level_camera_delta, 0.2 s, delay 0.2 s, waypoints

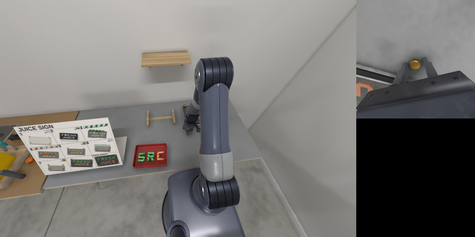R 85 733 450, 0 100 0, -71 0 -70, 42. Base. Head -8 52. Camera 749, 0 79 61, 100 0 0

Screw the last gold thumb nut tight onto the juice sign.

R500500500500500500476 B500499500 E500500
